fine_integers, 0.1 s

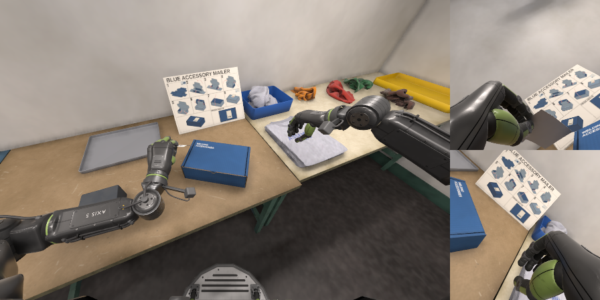R 540 -258 204, 16 9 -98, 86 48 18, 16, tips 15 32 124, 21 62 126, 4 62 125, -12 63 122, -27 66 109. L 503 183 186, 86 1 -51, -51 1 -86, 0, tips 15 -41 123, 21 -52 125, 4 -53 125, -12 -47 120, -27 -50 109. Base. Head 0 46. Camera 108 0 584, 69 0 -72, 0 -100 0
53982,-25788,20387,15328,26264,2355,1568,1525,3160,12396,2092,6240,12570,410,6215,12484,-1230,6314,12151,-2699,6564,10894,50309,18306,18588,-15851,15826,-8926,0,1523,-4146,12329,2119,-5223,12507,411,-5254,12485,-1244,-4731,12038,-2739,-5023,10921,0,0,0,10,8044

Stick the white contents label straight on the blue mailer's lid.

53760,-25851,20497,15312,26253,2347,1623,1532,3131,12403,2094,6315,12517,408,6208,12486,-1232,6321,12154,-2704,6613,10894,50070,18230,18713,-15837,15817,-8949,0,1616,-5181,11929,2046,-4466,12210,476,-4915,12313,-1240,-4709,12027,-2743,-4970,10920,412,62,-123,12,8045
